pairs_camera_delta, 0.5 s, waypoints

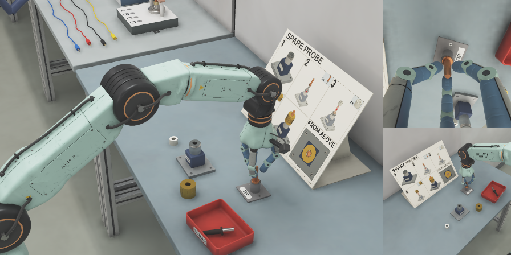R 169 107 1591, 1 82 57, -99 10 -12, 19, tips 0 -17 147, 16 9 147, -14 8 147. Camera 1066, -2 -83 -56

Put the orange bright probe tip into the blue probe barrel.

position x=+1 y=+5 z=+4 rotation rx=+0.0 ry=+0.1 rz=-0.1 grip=-19 thumb thumb_x=+0 thumb_y=+8 thumb_z=+0 index index_x=-8 index_y=-4 index_z=+0 middle middle_x=+6 middle_y=-4 middle_z=-1
